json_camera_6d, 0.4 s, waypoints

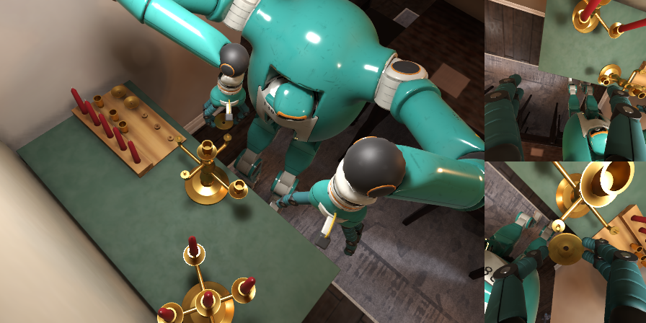R -51 -118 921, -13 45 88, -99 2 -16, 50, tips 0 -34 145, 12 33 146, -12 33 147. L 139 116 605, -10 47 88, -85 -50 17, 126, tips 0 75 145, 12 -74 147, -12 -74 147. Base. Camera 1014, 10 -47 -88
{"right": {"position": [-0.051, -0.118, 0.921], "rotation": [0.089, 0.891, -0.445, -0.987, 0.020, -0.158], "gripper": 0.050, "thumb": [0.000, -0.034, 0.145], "index": [0.012, 0.033, 0.146], "middle": [-0.012, 0.033, 0.147]}, "left": {"position": [0.139, 0.116, 0.605], "rotation": [-0.521, 0.727, -0.447, -0.848, -0.501, 0.173], "gripper": 0.126, "thumb": [0.000, 0.075, 0.145], "index": [0.012, -0.074, 0.147], "middle": [-0.012, -0.074, 0.147]}, "base": [0.000, 0.000, 0.000]}

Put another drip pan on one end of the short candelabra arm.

{"right": {"position": [-0.048, -0.111, 0.921], "rotation": [0.088, 0.891, -0.446, -0.987, 0.019, -0.157], "gripper": 0.035, "thumb": [0.000, -0.030, 0.145], "index": [0.012, 0.031, 0.147], "middle": [-0.012, 0.030, 0.146]}, "left": {"position": [0.139, 0.116, 0.605], "rotation": [-0.521, 0.727, -0.446, -0.848, -0.501, 0.173], "gripper": 0.126, "thumb": [0.000, 0.075, 0.145], "index": [0.012, -0.074, 0.147], "middle": [-0.012, -0.074, 0.147]}, "base": [0.000, 0.000, 0.000]}
